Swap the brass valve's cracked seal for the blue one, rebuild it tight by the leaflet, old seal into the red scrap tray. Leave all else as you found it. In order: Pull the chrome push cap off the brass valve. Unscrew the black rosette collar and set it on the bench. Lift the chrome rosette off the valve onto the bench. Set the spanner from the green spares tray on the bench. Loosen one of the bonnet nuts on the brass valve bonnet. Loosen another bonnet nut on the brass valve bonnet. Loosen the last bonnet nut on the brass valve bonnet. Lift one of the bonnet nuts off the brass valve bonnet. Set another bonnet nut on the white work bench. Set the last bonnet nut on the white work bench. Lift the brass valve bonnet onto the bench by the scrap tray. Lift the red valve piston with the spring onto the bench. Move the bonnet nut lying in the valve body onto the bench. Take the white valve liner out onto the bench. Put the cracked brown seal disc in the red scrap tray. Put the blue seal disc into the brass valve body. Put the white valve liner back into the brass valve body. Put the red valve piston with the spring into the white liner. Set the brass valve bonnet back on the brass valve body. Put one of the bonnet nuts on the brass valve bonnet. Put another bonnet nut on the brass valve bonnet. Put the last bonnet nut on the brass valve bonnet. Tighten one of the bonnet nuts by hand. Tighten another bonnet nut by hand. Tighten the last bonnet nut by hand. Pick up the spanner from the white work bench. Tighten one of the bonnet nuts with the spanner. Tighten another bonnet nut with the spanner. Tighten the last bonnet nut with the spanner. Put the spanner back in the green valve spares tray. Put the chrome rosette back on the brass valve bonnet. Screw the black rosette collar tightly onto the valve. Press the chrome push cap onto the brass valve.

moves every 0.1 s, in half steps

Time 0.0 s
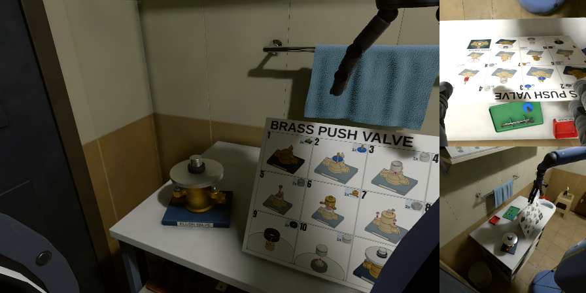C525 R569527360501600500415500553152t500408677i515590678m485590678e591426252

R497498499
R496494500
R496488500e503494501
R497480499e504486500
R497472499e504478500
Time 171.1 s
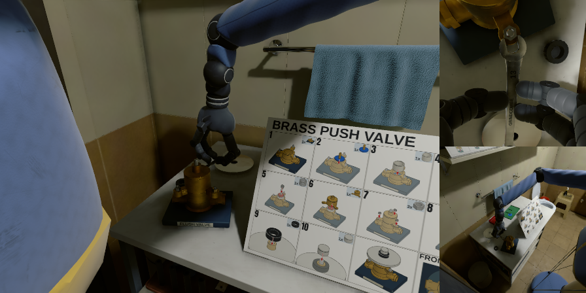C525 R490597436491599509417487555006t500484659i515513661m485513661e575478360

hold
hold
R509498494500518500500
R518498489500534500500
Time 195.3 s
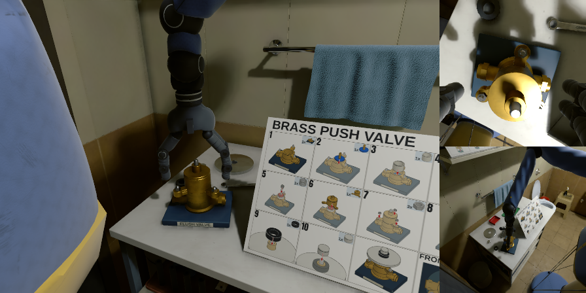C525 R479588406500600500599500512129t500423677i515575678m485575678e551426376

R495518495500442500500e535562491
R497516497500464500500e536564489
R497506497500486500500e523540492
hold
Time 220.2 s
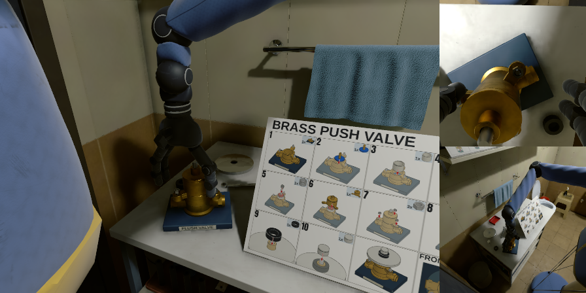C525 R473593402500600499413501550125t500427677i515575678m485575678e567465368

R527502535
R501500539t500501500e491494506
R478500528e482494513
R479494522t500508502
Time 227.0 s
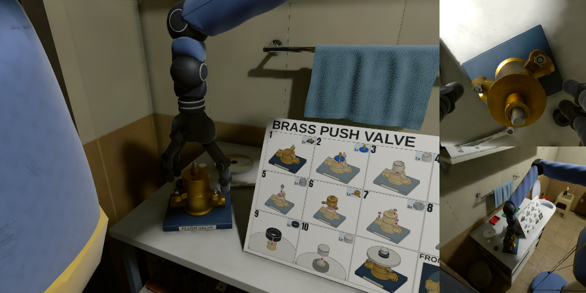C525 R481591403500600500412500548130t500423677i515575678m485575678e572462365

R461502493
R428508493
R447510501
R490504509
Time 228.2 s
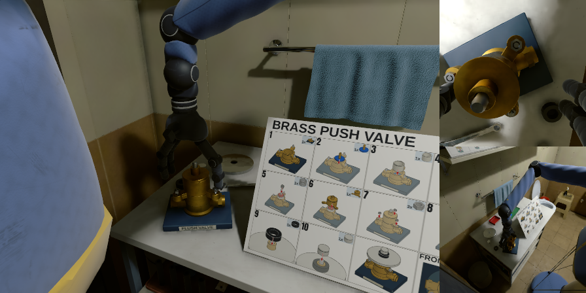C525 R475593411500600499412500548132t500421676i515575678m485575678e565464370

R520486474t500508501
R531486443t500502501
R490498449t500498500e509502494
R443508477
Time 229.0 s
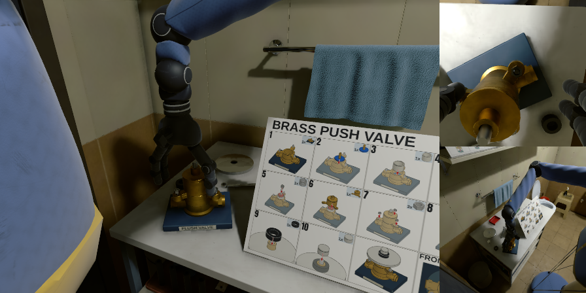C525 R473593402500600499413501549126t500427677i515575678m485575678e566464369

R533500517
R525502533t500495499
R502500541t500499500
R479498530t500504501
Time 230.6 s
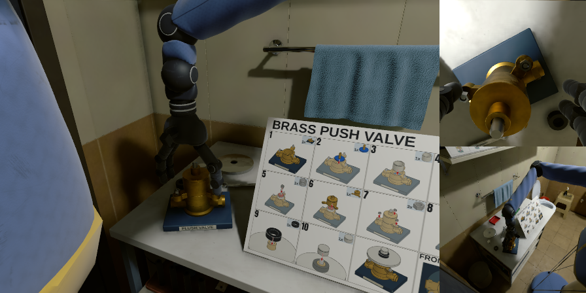C525 R477593404500600499413501550133t500420676i515575678m485575678e568464368

R499500537e493494506
R478498528e482496513
R481494521t500506501e486496510
R497490511t500507501
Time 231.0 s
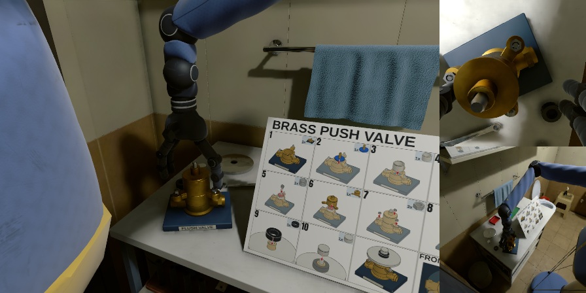C525 R475593411500600499412500548131t500422676i515575678m485575678e565463370

R521486476t500506501
R537486448t500501500
R528490454
R509496479t500499500
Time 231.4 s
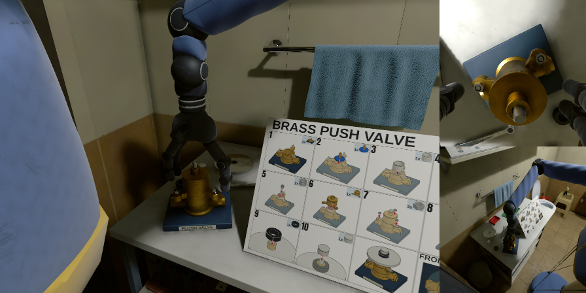C525 R481591403500600500412499548129t500424676i515575678m485575678e572462365

R497498497
hold
hold
hold
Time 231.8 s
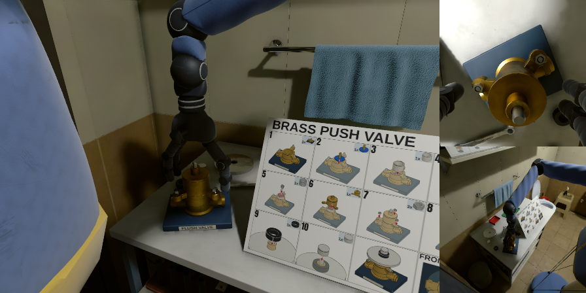C525 R481591403500600500412500548129t500423676i515575678m485575678e572462365

R504490501500494500500t500505500i500497500m500495500
R508482506500486500500t500512500i500489500m500487500
R509478510500482500500i500489500m500487500
R509476510500482500500t500508500i500489500m500487500
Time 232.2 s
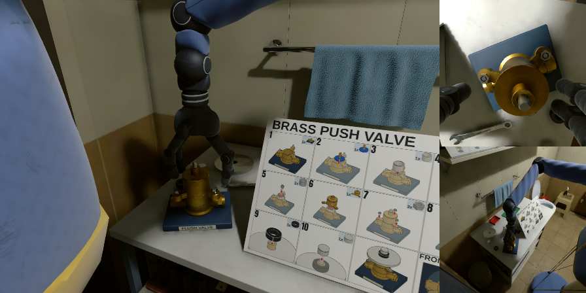C525 R483587404500600500408500538108t500434676i515565678m485563678e573459364

R511474510500482500500t500505500i500489500m500487500
R511476510500480500500t500504500i500489500m500487500e507474496
R511476510500480500500t500506500i500489500m500487498
R511474510500480500500t500508500i500501500m500488492
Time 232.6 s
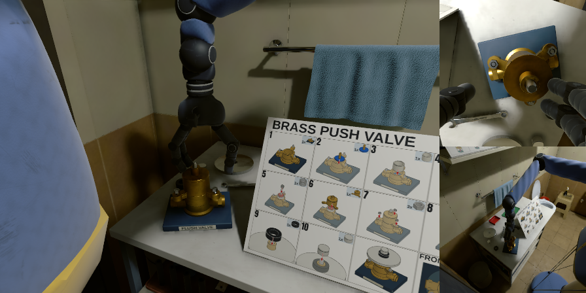C525 R486582407500600500403500524088t500440676i515554678m485547677e575454363

R511474512500480500500t500509500i500502500m500487486
R511476512500480500500t500509500m500488485
R511476512500480500500t500510496m500489490
R511474512500480500500t500512490m500490496
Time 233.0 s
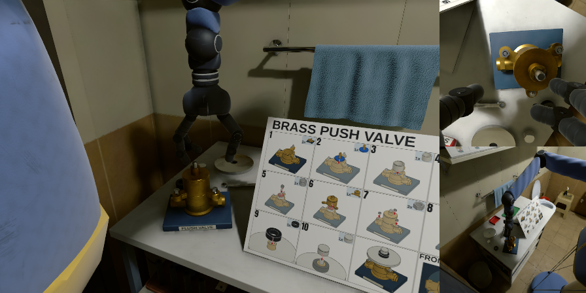C525 R489577409499600500400499509069t500453674i515557678m485531661e576449362

R513472511500478500500t500512486m500490499
R513474511500478500500t500512487m500495500
R515478513500478500500t500509492m500495500
R518484514500478500500t500506496m500496500e505480495
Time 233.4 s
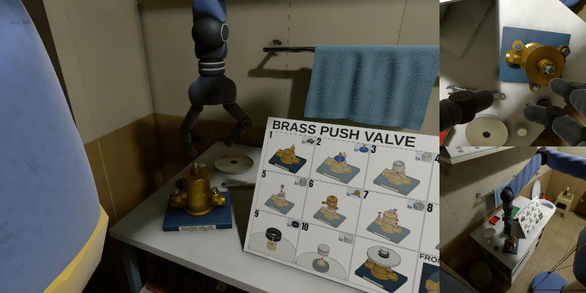C525 R493573412499600500400499491051t500467660i515557678m485523660e578444361

R519490518500478500500m500496500
R521494519500478500500t500502500
R523496519500478500500t500502500
R523498519500476500500t500503500
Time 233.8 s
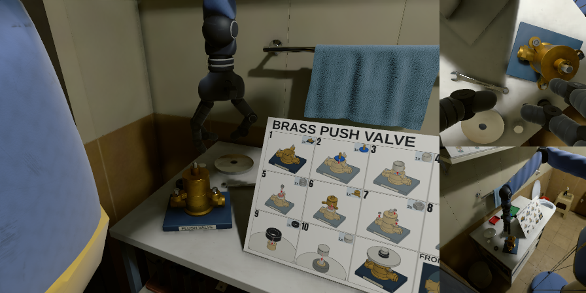C525 R498572417499600499403499474046t500470659i515557678m485520660e579441360

R526498522500474500500
R529498526502472500500t500502500
R531502527502468500500
R531508525500466500500
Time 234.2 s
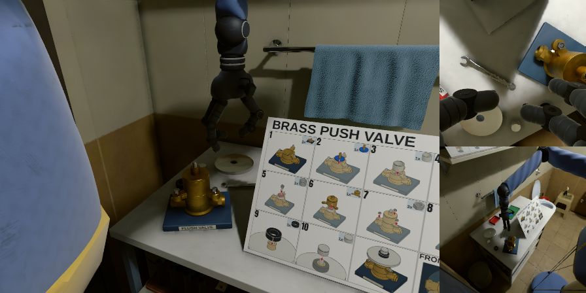C525 R505573423499600499412499453044t500472659i515557678m485520660e580439359

R526518520500466500500e497500503
R518528516500466500500t500490504i500498500m500499499e495504505
R514536513500468500500t500491504m500498499e492514508
R511540512502468500500t500498499i500493500m500501500e492522508
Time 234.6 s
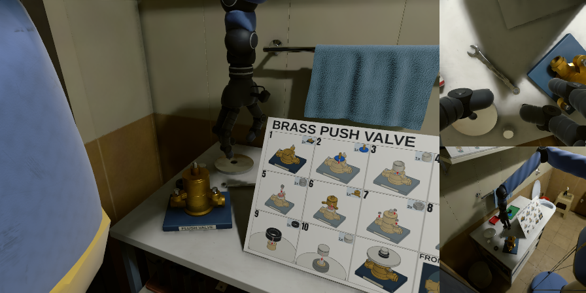C525 R509580426499600498427498432050t500465662i515556678m485519660e578440360

R511542510502466500500t500508497i500488497m500501501e488520511
R512542507500466500500t500508497i500488494
R513544509500466500500i500488488
R511544510502466500500t500501500i500487485
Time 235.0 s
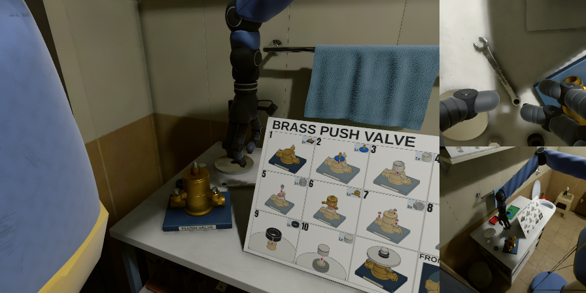C525 R513590429499600498447498415034t500473658i515539669m485520660e575444363

R511542510502466500500i500489488
R511542510500466500500t500489504i500490494
R510542508500468502500t500489504i500491499
R511540510502470501500t500499500i500500499m500499499
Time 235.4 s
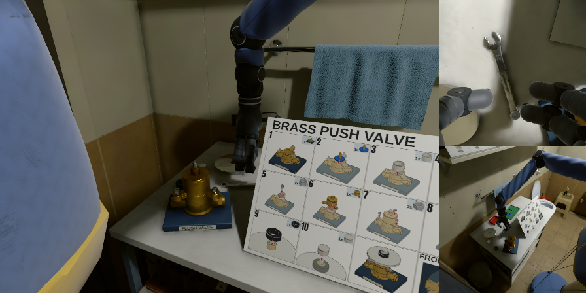C525 R515600431499600497470497405037t500464662i515527660m485520660e573448365

R510536508502472500500t500509496i500501499m500498499e491530506
R508530506500474500500t500502497i500496500m500500499e497542503
R505526505500478500500t500506498i500495500e498538500
R508522506502482500500t500506500m500501500e491520506
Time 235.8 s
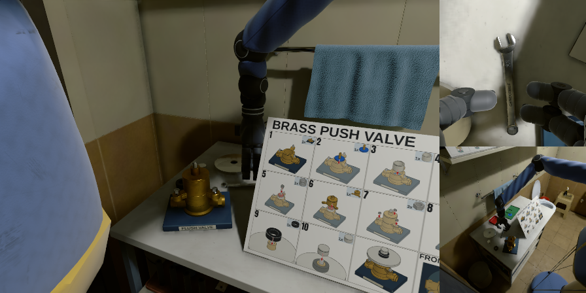C525 R518607433499600497489497401028t500471659i515524660m485520659e572455366

R505520503502484500500t500506500i500495500e488512509
R503514503502486500500t500505500e490512509
R500510500t500500499i500499500m500499500e495512503
Rt500501499i500500499e497508503
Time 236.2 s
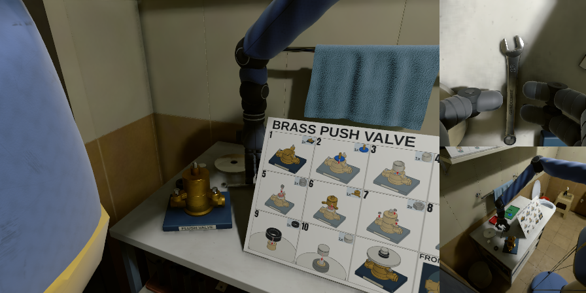C525 R518611434500600497497497400022t500476658i515521660m485520659e570456367

Ri500499500m500500501
Rt500501500i500498500m500499500
R498498499500498500500t500502500i500498500
R496508501500496498500t500501500i500500501m500499500
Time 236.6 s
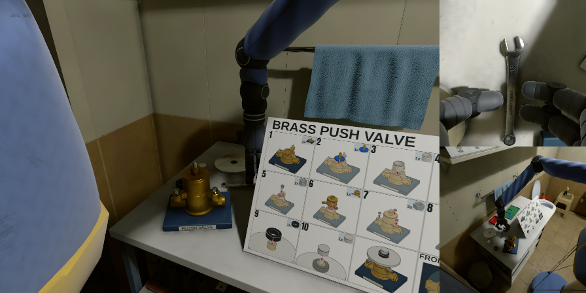C525 R519611434500600497498497400019t500478658i515519660m485519660e570456367

R496518501500494498500t500501500m500501500
R496522499500496500500e496532501
R498520499t500501501e503536495
R499518496e503538495
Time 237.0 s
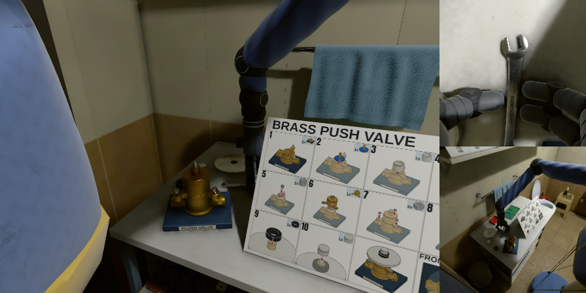C525 R518616434500600497500497400019t500478658i515520661m485520660e569461367

R498514499i500500499e501534496
Re500526498
hold
Rt500499501
Rt500503501i500496500m500496500
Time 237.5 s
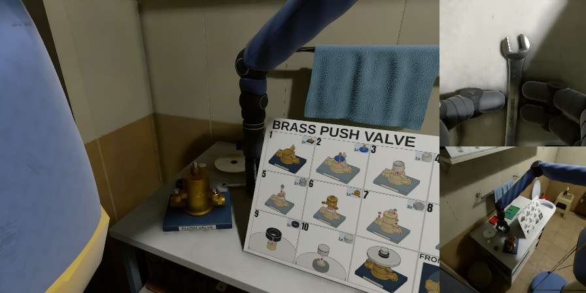C525 R518617434500600497500497400018t500479658i515520660m485520660e570465366

Rt500504501m500495500
Ri500496500
Rt500503500i500495500m500495500
Rt500503500m500495500
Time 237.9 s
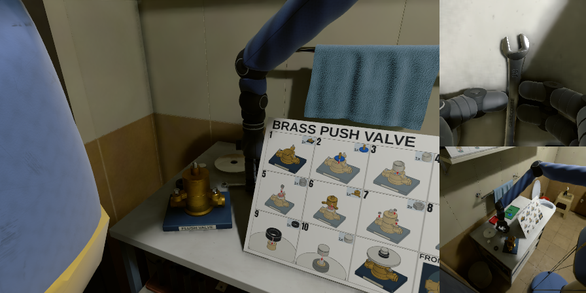C525 R518617434500600498500498400009t500483658i515515660m485515660e570465366

Rt500503501i500495500m500495500
Rt500499500i500500499m500500499
Rt500501499i500499499m500499499
hold
Rt500502499i500497499m500498499
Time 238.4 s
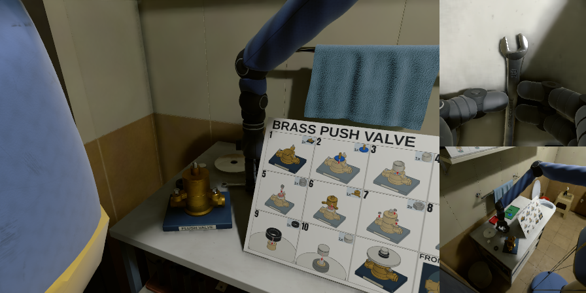C525 R518618434500600497500497400008t500483657i515514660m485513660e570465366

hold
hold
Rt500502500
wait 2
R498494499
R498488499
R498480499
R498472500t500503499m500498500
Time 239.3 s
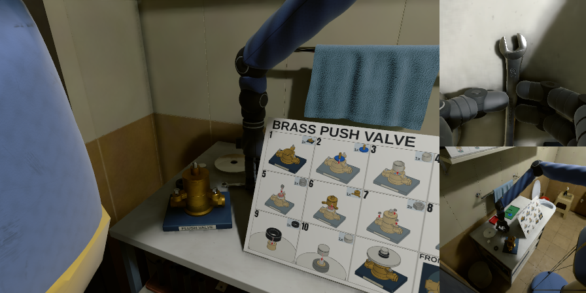C525 R518616434500600497500497400007t500484658i515513660m485513659e570463366

R498468500
R498470499
R498480500
R498492500
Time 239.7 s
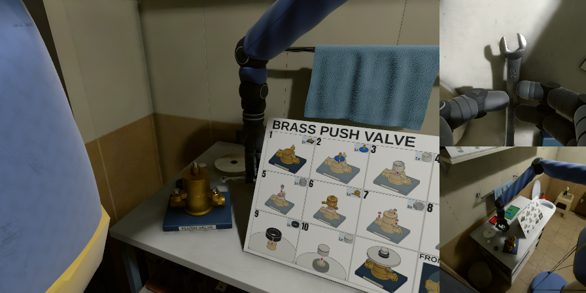C525 R518610434500600497500497400006t500484658i515513660m485513660e572460365

hold
hold
R491486504500510500500t500503498m500497498
R483472508500524500500t500504498i500497499m500496498
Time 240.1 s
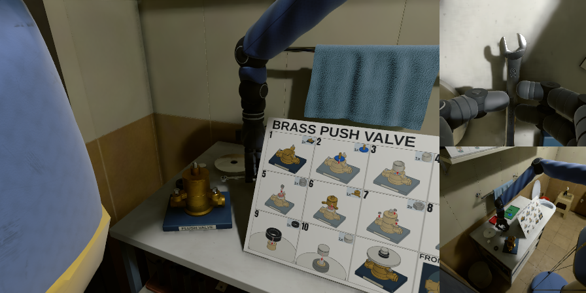C525 R518610435500600497497497400006t500484658i515513660m485513660e572460365

R473452517498544500500
R464436523498562500500t500505498i500496499
R462426528498574500500e495494503
R465422527498580500500i500496498e497494503
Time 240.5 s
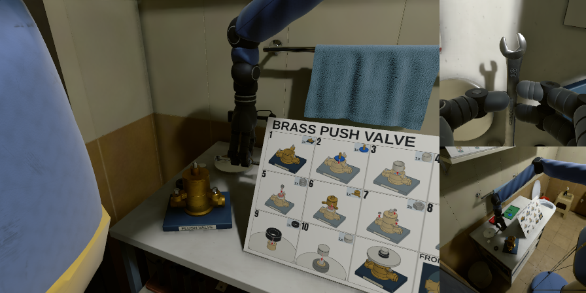C525 R511597439498600497455496411006t500484659i515513660m485513660e571458366

R468426522498582500500m500495498e498494500
R469434516499582502500
R465450509499582502500
R463466501499582502500
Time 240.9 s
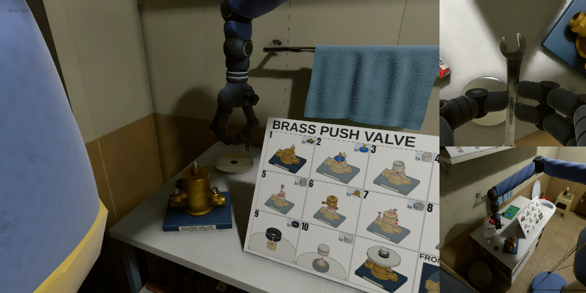C525 R505583443495600499411495454006t500484659i515513660m485513661e573458365

R457478494500582502500e506526492
R455492484500582502500e503532495
R453506477500582502500e502542493
R456514472502582501500e504544491
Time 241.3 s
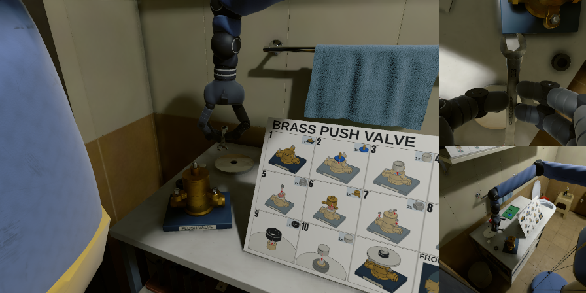C525 R496581441493600503401493515006t500484659i515513660m485513661e574465363

R459526467502576501500
R465530465502570501500
R469534466500560502500
R472528470502550501500e494522499
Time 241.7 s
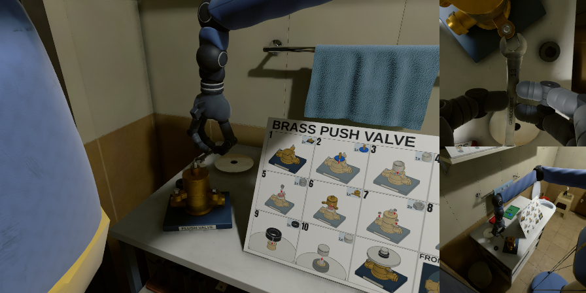C525 R488588434495600508423491563006t500484659i515513660m485513661e574475361

R476518477502538500500e492490508
R481512482500526500500e492492508
R489504490500512500500
hold
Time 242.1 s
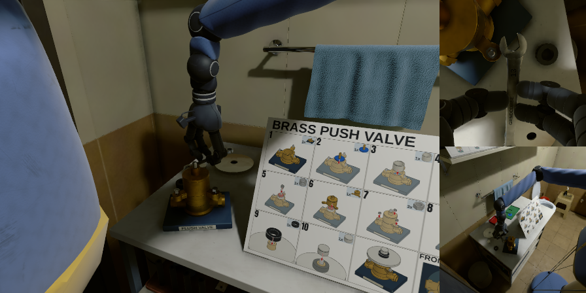C525 R485592430497599510438491578006t500484659i515513660m485513661e572474363

hold
R500498498500500500500
R500498498
R510498500500502500500
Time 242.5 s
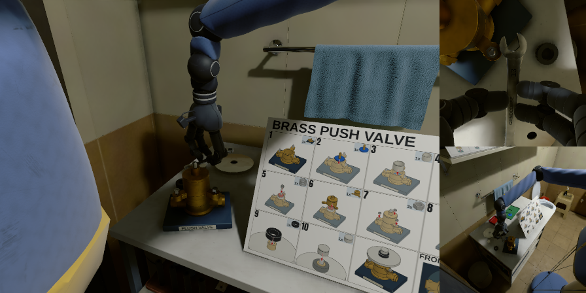C525 R485592430497599510438490578006t500484659i515513660m485513661e572474363

R525500500500504500500
R539504499500504502500
R543504498500504502500
R529508499500504500500
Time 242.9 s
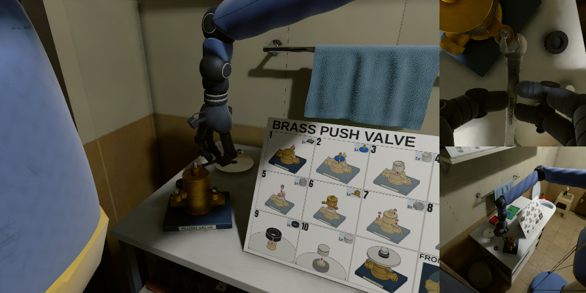C525 R493593430496599510441490580006t500484659i515513660m485513661e578475358

R506512499
R496512499
R496508499
R497504497
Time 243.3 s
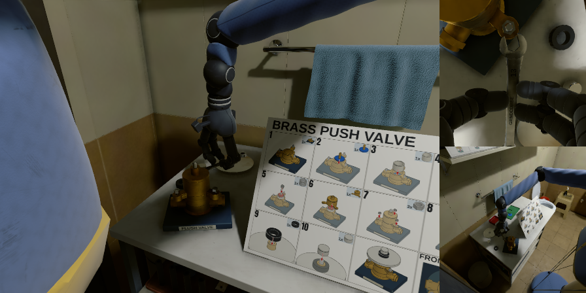C525 R494596431496599510441490580006t500484659i515513660m485513661e578477358

R499502496
R497500497
hold
hold
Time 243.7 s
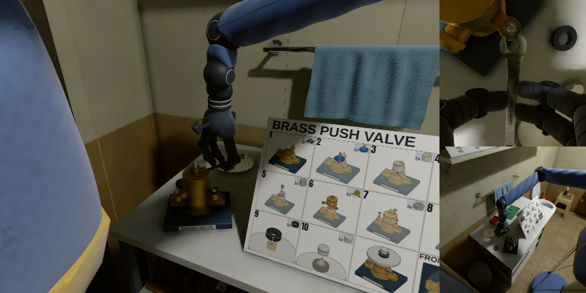C525 R494597430496599510441490580006t500484659i515513660m485513661e578477358

hold
hold
R498498499
hold
R496498499
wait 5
R497498497
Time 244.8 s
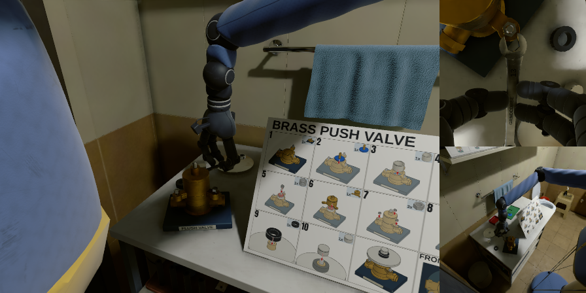C525 R494597430496599510441490580006t500484659i515513660m485513661e577477358

hold
R497496497
R497496497
R495498495
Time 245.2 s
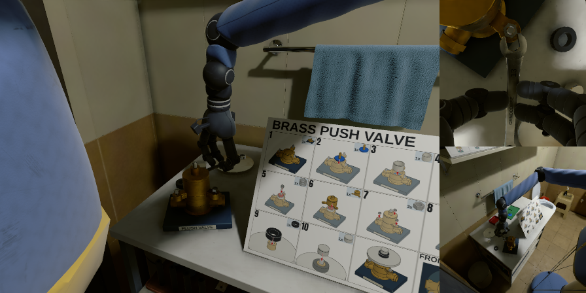C525 R494597430496599510441490580006t500484659i515513660m485513661e578477358

hold
hold
hold
R495496495t500507495i500494497m500493496
R492496494t500510494i500492496m500491495
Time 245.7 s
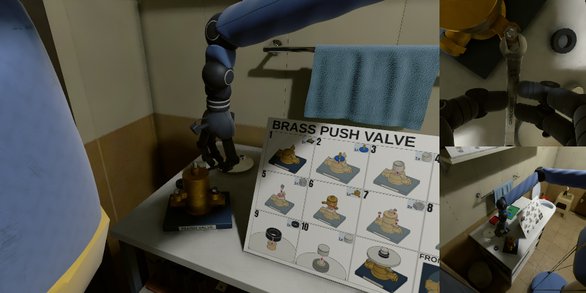C525 R493597429496599510441490580006t500484659i515513660m485513661e578478358

R492498492e497498503
R492498492
R492496492
R490496492500498500500
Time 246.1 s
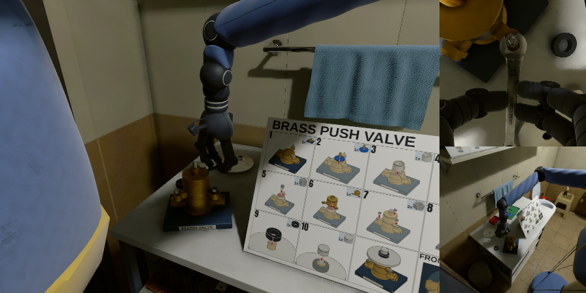C525 R492597428496599510441490580006t500485659i515513660m485513661e577477358

R490496500500486500500
R486498510500472500500
R481498515500460500500
R475498516500450500500
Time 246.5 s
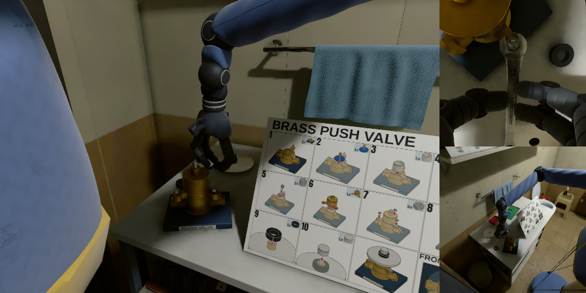C525 R489597429494599509427490568006t500485659i515513660m485513661e576476360

R471498515500444500500e473482525
R470498513500442500500e473478525
R469494510502444500500
R470496505502446500500
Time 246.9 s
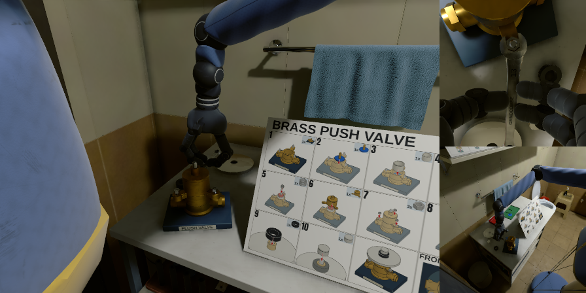C525 R483597432491599505406490531006t500485659i515513661m485513661e570472365

R468498504500444500500
R467496500500444500500
R468498497500444500500e469480524
R469498493500444500500e467480525
